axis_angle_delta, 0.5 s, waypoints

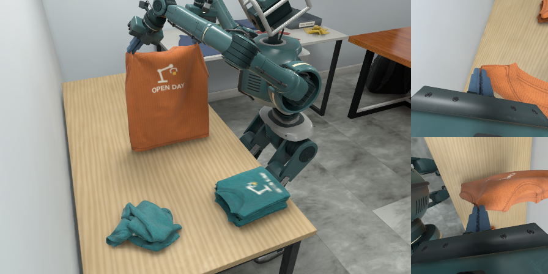R 316 -77 1219, 21 0 -98, 98 3 21, 3. L 560 -77 1215, 53 -41 -74, -84 -15 -52, 4. Base. Camera 713 1066 1619, -29 -77 -57, -93 36 0

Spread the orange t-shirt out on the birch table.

right position: -0.1 -3.2 4.1; rotation: -0.07 -1.00 0.03 2.8; gripper: 0.0
left position: 0.0 -3.2 4.1; rotation: 0.07 -0.95 0.30 3.0; gripper: 0.5
base: 0.0 0.0 0.0
